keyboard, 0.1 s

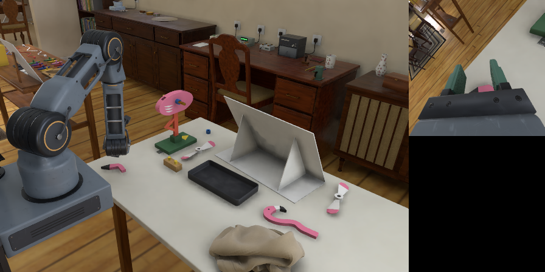R -339 675 1189, -22 44 87, 96 25 12, 50. Base. Camera 1556, 0 47 88, 100 -1 0

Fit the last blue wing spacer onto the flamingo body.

B 22 0 -1.4
